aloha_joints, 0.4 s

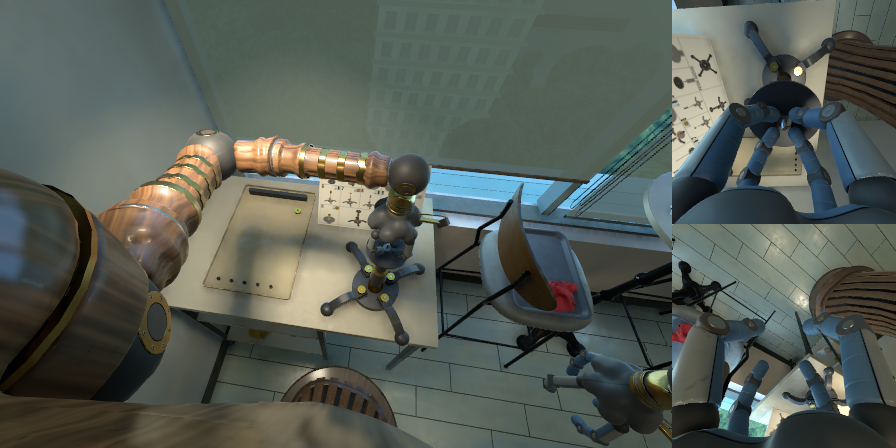R joints 107 88 -129 134 59 -65 -55, 304 -500 1128, 0 0 -100, 0 100 0, 80, tips 0 -50 179, 50 0 179, 0 50 179, -50 0 179. L joints 31 67 -97 118 66 -95 139, 514 4 1203, 0 0 -100, -62 -79 0, 26, tips 0 23 179, 23 0 179, 0 -23 178, -23 0 179. Torso joints 670. Base. Camera 102 18 1902, 52 17 -84, 31 -95 0
[0.544, 1.167, -1.691, 2.060, 1.155, -1.655, 2.430, 0.13, 0.000, 0.023, 0.179, 0.023, 0.000, 0.179, 0.000, -0.023, 0.178, -0.023, 0.000, 0.179, 1.868, 1.535, -2.245, 2.342, 1.036, -1.134, -0.962, 0.41, 0.000, -0.050, 0.179, 0.050, 0.000, 0.179, 0.000, 0.050, 0.179, -0.050, 0.000, 0.179, 0.670, 0.000, 0.000, 0.000]

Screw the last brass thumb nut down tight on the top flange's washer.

[0.541, 1.168, -1.686, 2.061, 1.159, -1.658, 2.431, 0.19, 0.000, 0.028, 0.178, 0.029, 0.000, 0.179, 0.000, -0.028, 0.178, -0.028, 0.000, 0.179, 1.868, 1.535, -2.246, 2.342, 1.036, -1.134, -0.963, 0.41, 0.000, -0.050, 0.179, 0.050, 0.000, 0.179, 0.000, 0.050, 0.179, -0.050, 0.000, 0.179, 0.670, 0.000, 0.000, 0.000]
